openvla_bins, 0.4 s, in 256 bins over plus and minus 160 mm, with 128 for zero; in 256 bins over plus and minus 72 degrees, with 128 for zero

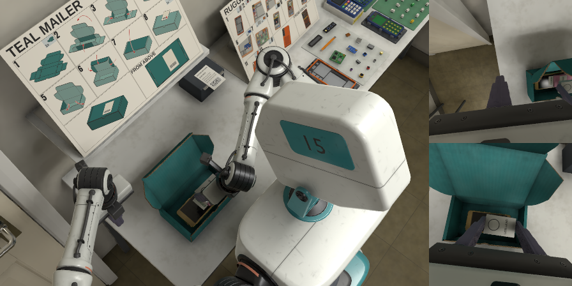R -16 128 1298, -30 18 94, 68 -65 34, 79. L -256 205 1171, 0 47 88, 67 -65 35, 0. Base. Camera 2100, 0 -48 -88

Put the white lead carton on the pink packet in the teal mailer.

126 136 149 128 128 127 154 128 128 128 128 128 128 0 128 128 128
